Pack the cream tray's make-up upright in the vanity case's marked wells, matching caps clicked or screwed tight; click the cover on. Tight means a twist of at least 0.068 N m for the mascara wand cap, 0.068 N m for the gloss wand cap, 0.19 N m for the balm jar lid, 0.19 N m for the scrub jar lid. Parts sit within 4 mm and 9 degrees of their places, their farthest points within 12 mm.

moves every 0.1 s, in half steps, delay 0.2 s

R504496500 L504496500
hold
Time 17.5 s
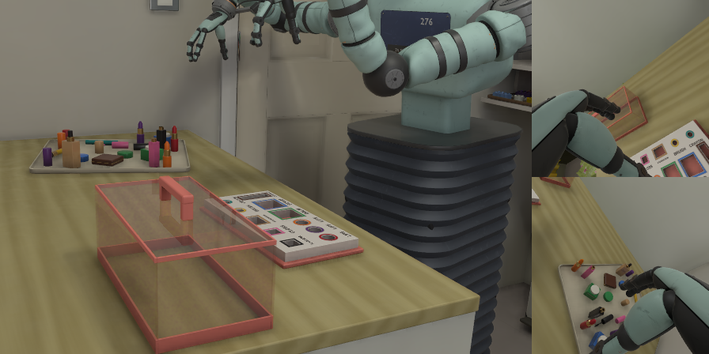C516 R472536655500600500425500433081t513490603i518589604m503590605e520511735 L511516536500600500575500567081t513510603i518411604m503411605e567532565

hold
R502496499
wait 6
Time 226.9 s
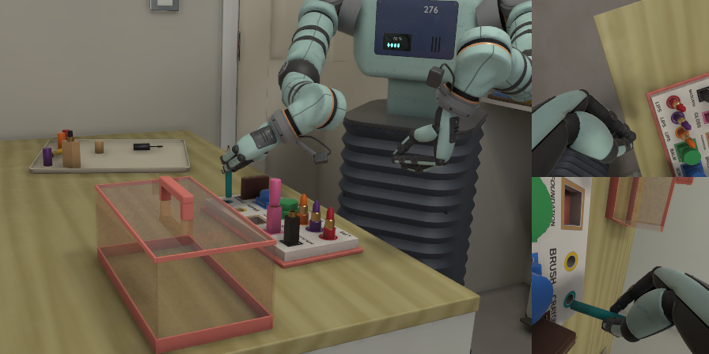C516 R491575532446565554429499429002t513528605i514548606m505537558e525541600 L561559496425547547460412524000t510466603i518462604m503458605e629527541

R499498503496500501500
hold
R501500504
hold
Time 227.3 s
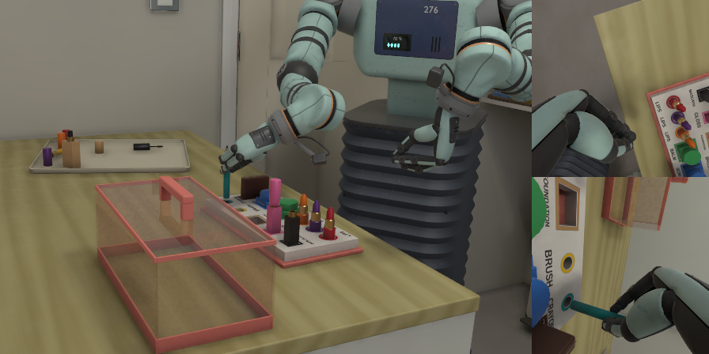C516 R491575532445566552429496430002t513528605i514548606m505537558e525541600 L561559496425547547460412524000t510466603i518462604m503458605e629527541

R500500504
hold
hold
hold
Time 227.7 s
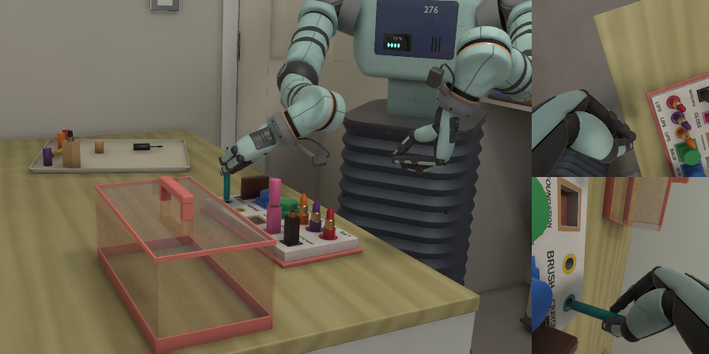C516 R491576532445566552429496430002t513528605i514548606m505537558e525542600 L561559496425547547460412524000t510466603i518462604m503458605e629527541

R503498501
R503500501
R503504501
R501508504
R501506504
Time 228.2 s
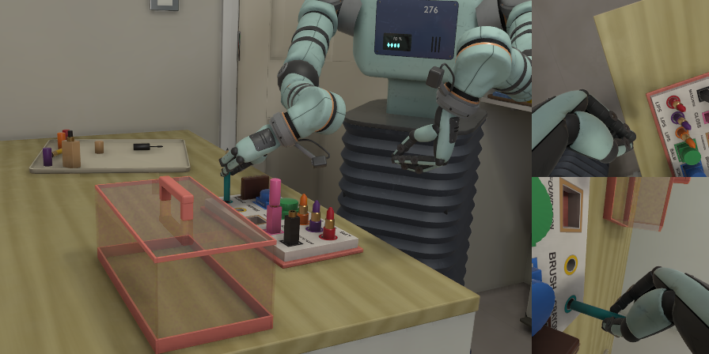C516 R491577531445565552429496430002t513528605i514548606m505537558e526541600 L561559496425547547460412524000t510466603i518462604m503458605e629527541

hold
hold
hold
R500498504
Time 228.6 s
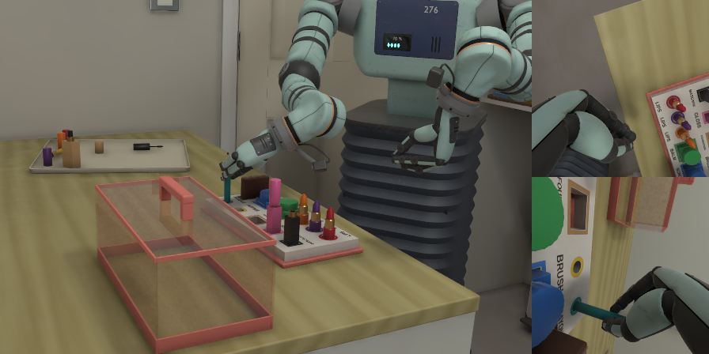C516 R491578531445566552429496430002t513528605i514548606m505537558e526541600 L561559496425547547460412524000t510466603i518462604m503458605e629527541

R500502504
R500510504
R501514504 Li500498500
hold
hold
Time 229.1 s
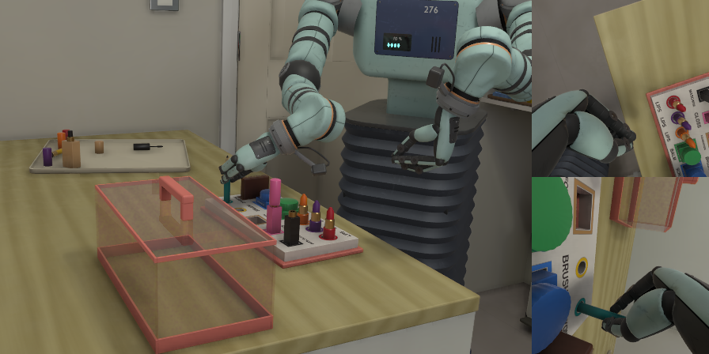C516 R491581531445565552429496430002t513528605i514548606m505537558e526541599 L561559496425547547460412524000t510466603i518462604m503458605e629527541

Li501498500
R499498503
hold
hold
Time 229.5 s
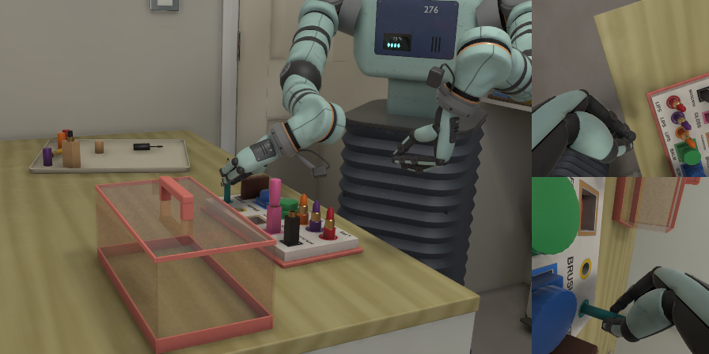C516 R491581531445565552429496430002t513528605i514548606m505537558e527541599 L561559496425547547460412524000t510466603i518462604m503458605e629527541

R501496504t501503499i500497499
Rt500501500i500499500
R501494504t500499500i500501500
Rt500499500i500501500
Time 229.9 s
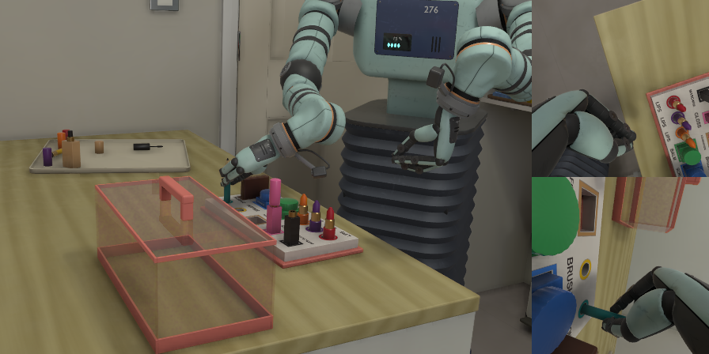C516 R491581531445565552429496430003t513527605i513548606m505537558e527541599 L561559496425547547460412524000t510466603i518462604m503458605e629527541

R503494501t500498500i500502500
R503492501t500497500i500503500
R507482497t500495500i499507500m500500501
R514470492t500497500m500500502
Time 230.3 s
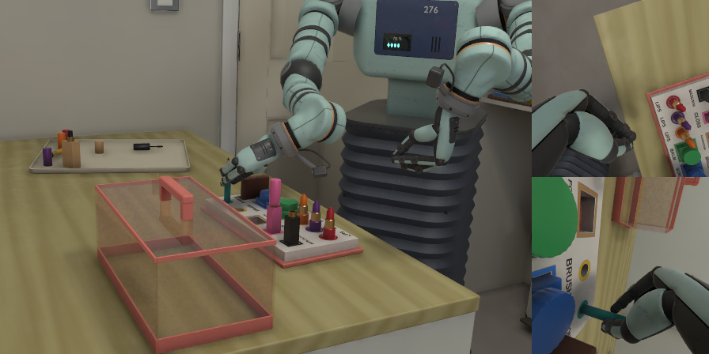C516 R492580531445566552429496430006t513525605i513550606m505537558e527540599 L561559496425547547460412524000t510466603i518462604m503458605e629527541

R519452488t500499500i500504500m500499503 Li500498500
R518434486t500501500
R512424491m500500502
R506422500e492478490
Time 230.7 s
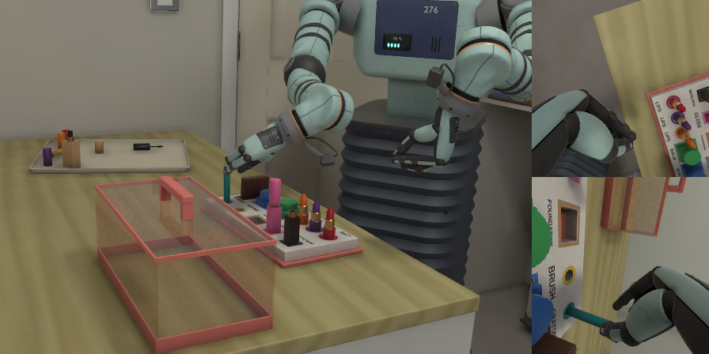C516 R495571528445566552429496430011t513523605i513556606m505536561e529537596 L561559496425547547460412524000t510466603i518462604m503458605e629527541

R501436504i500499500
R498452505
R500472504
Ri499500499
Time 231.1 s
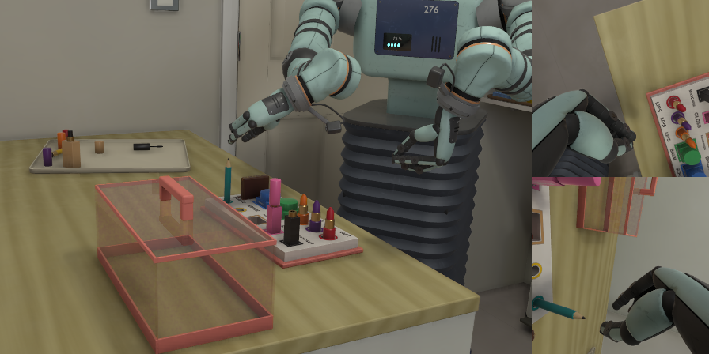C516 R496557527445566552429496429010t513523605i513555606m505537562e527534595 L561559496425547547460412524000t510466603i518462604m503458605e629527541

hold
hold
hold
B507497504
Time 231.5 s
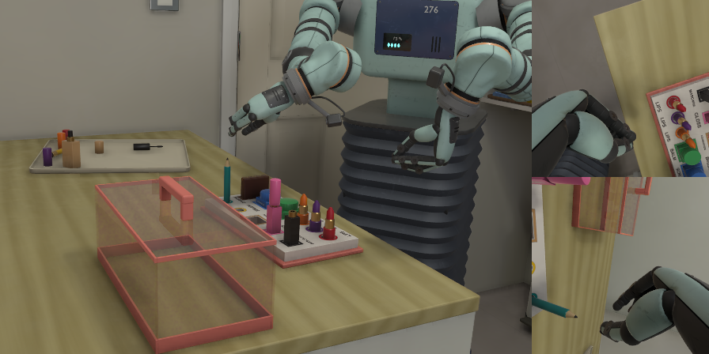C516 R496556527445566552429496430010t513523605i513555605m505537562e527534595 L561559496425547547460412524000t510466603i518462604m503458605e629527541

B520493512
B533488520
B542485525
B544484527
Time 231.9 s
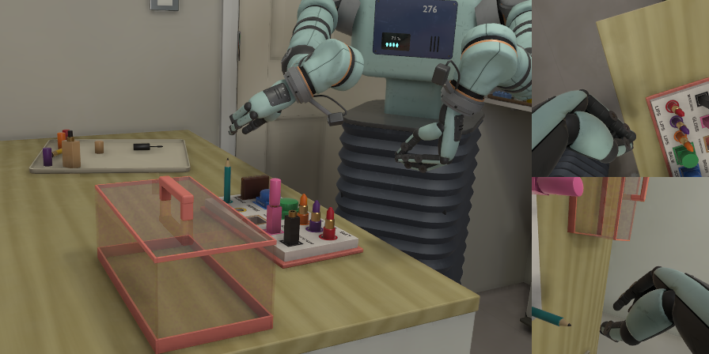C516 R495555519443566549432495427010t513523605i513555605m505537562e523533586 L561558490424547544459412523000t510466603i518462604m503458605e626526536

B540486524
B530489518
B516494510
hold
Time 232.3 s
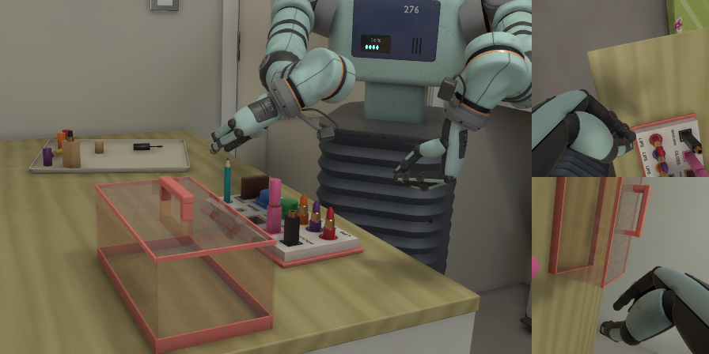C516 R489558496440566546437497422010t513523605i513555605m505537562e515534568 L557560472421547539457412519000t510466603i518462604m503458605e622527525

B498501499
B492503495
B490504493
R496498501
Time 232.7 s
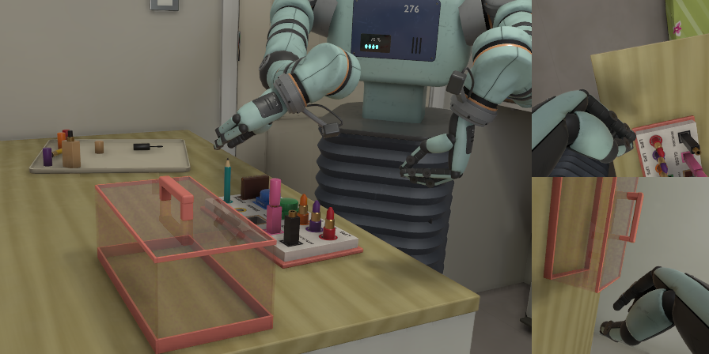C516 R491556498440566546437496423010t513523605i513555605m505537562e515534569 L559559474421547539457412520000t510466603i518461604m503458605e622527526

hold
hold
hold
hold
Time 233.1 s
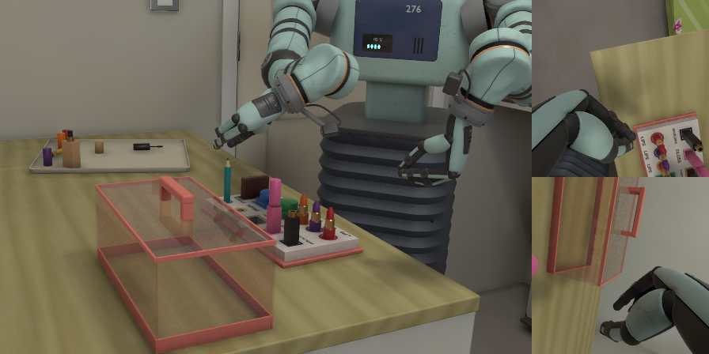C516 R491556500440565546436496423010t513523605i513555605m505537562e516534570 L559559475421547540457412520000t510466603i518461604m503458605e622527527

hold
hold
hold
hold
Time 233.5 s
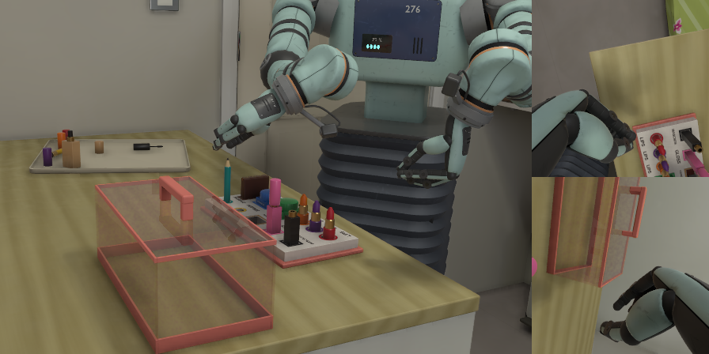C516 R491556500440566546436496423010t513523605i513555605m505537562e516534570 L559559475421547540457412520000t510466603i518461604m503458605e622527527

hold
Li500499500
hold
hold
hold
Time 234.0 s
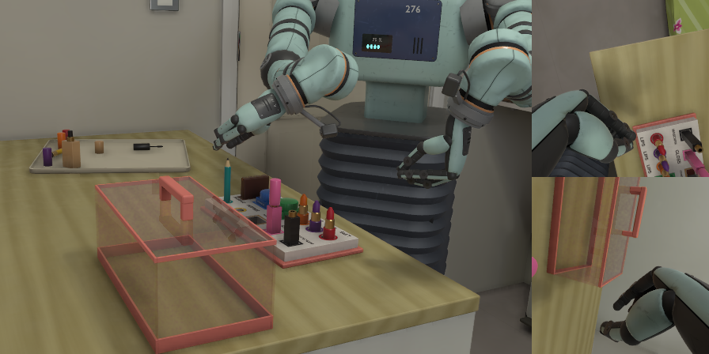C516 R491556500440566546436496423010t513523605i513555605m505537562e516534570 L559559475421547540457412520000t510466603i518462604m503458605e622527527

hold
B499500499
B497501498
B495502497
B495502497
B501500500
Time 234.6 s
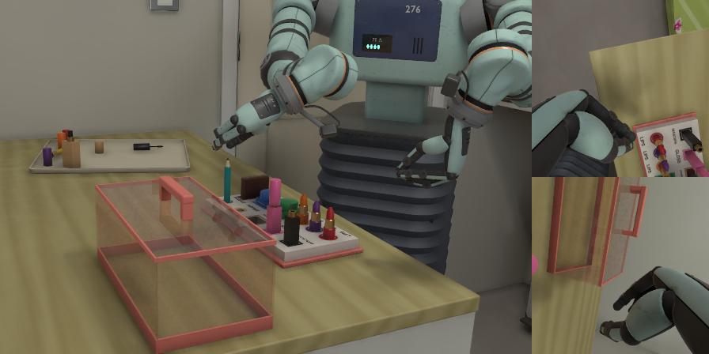C516 R491556500440566546436496423010t513523605i513555605m505537562e516534572 L558559475421547540457412520000t510466603i518462604m503458605e622527527

L502494506
L500496500500500500500
L501496502
hold
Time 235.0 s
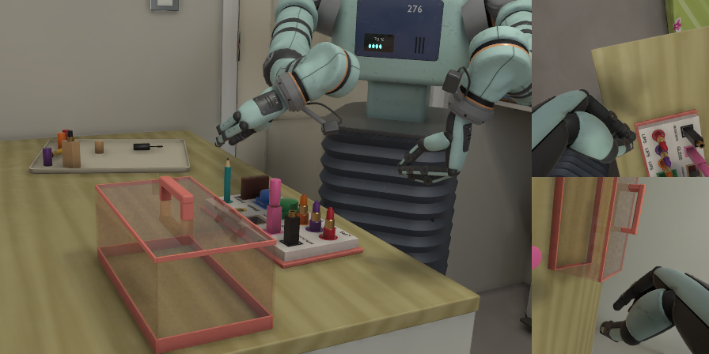C516 R491556501440565547436496423010t513523605i513555605m505537562e516534571 L559559476421547540458412520000t510466603i518462604m503458605e623527527

Li501498500
hold
hold
Rt500498500i500504501m500500502
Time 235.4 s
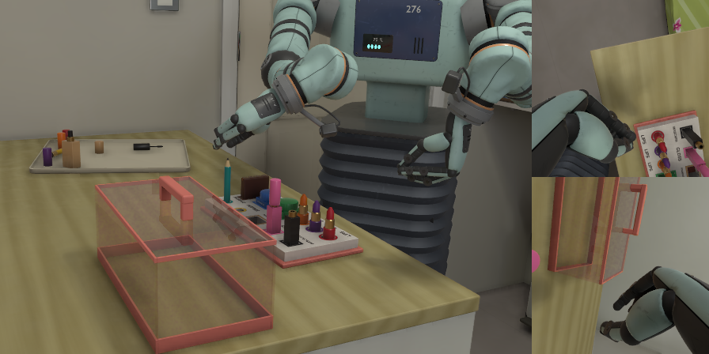C516 R491556501440566546436496423010t513523605i513555605m505537562e516534571 L559558476421547540458412521000t510466603i518462604m503458605e623528527

Rt499489501i500514502m499502515
Rt500477501i502523501m499518534
Rt500471499i505526499m499537539
Rt500476497i504519497m500545526
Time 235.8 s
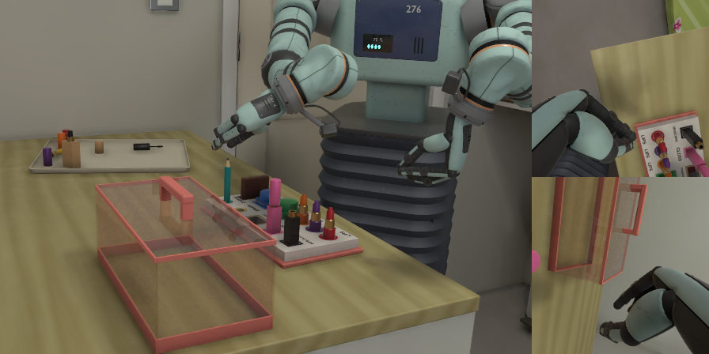C516 R491556501440566547436496423020t512517605i513564607m505537572e516534571 L559558476421547540458412521000t510466603i518462604m503458605e623528527

Rt500486497i505512498m501536510
Rm501521501
Ri503503499
hold
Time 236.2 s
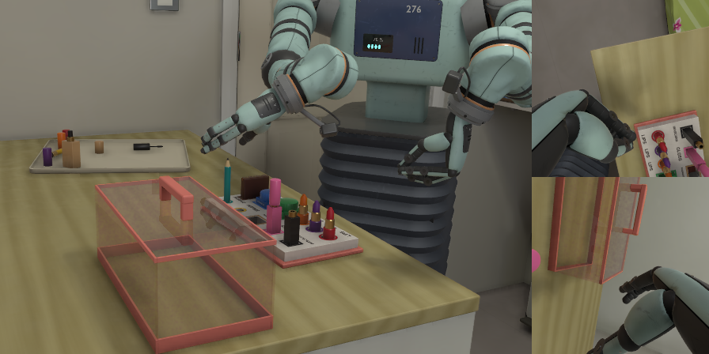C516 R491556501440566546436496423081t512491604i518587605m505583606e516534571 L559558476421547540458412521000t510466603i518462604m503458605e623528527

R495496510t500508501i501494501m500496499
R481498529495504498500t500513501i500488501m500490500
R465502548492508497500t500515501i500486501m500488500
R451504566490512495500t500512500i500488500m500488500 Li500498500
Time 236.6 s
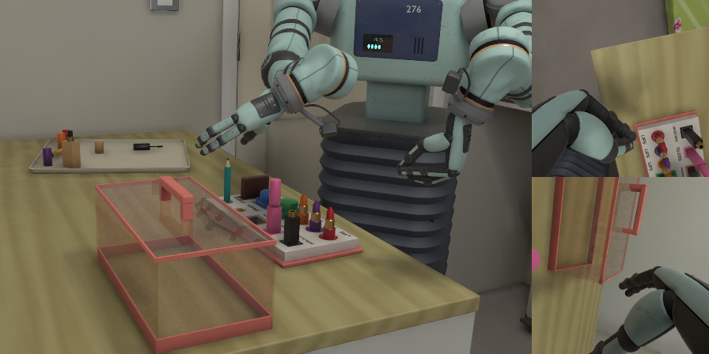C516 R490556502441566546436496424079t513494604i520585605m505586605e514537573 L559558476421547540458412521000t510466603i518462604m503458605e623528527

R441506581488516496500t500510500i500489500m500488500
R437506587488516496500t500506500i500496500m500493500
R435506586488516496500t500504500i500496500m500495500
R435506586488516496500t500502500i500499500m500499500e462540558
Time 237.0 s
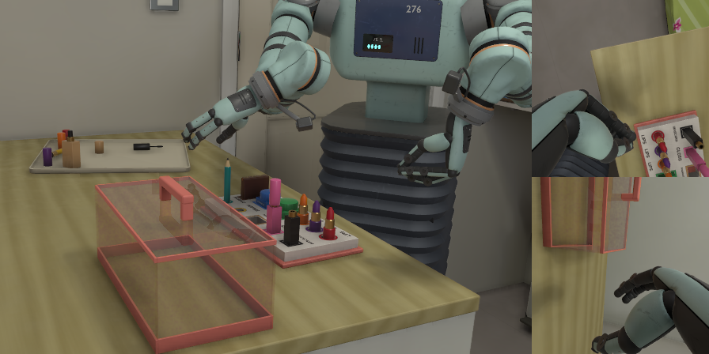C516 R479558517448572545429492431049t513509605i520569606m505571605e507551585 L559558476421547540458412521000t510466603i518462604m503458605e623528527

R437506587489516494500t500499500e463534560 L501496504
R437506587489518494500t500501500i500499500m500499500e469530557
R435506588487518494500t500506499i500497499m500496499
R435506586488516496500t500500499i500499500m501500500
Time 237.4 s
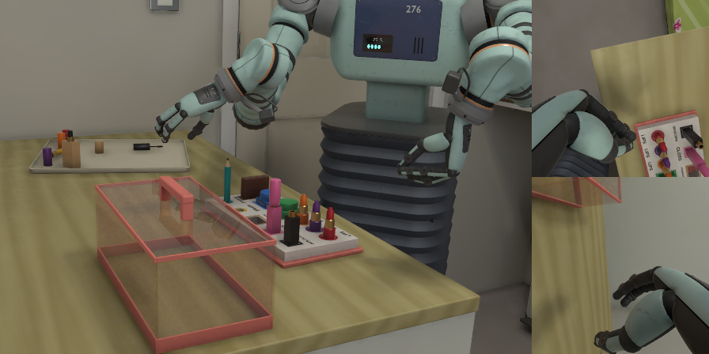C516 R464560535457579543421489440045t513511605i520568606m505569605e499560599 L559558476421547540458412521000t510466603i518462604m503458605e623528527

R437504585488516496500t500499500m501499500
R439504586487516494500
R437506587487516494500t500499501e471510563
R437506585488516496500e467506564
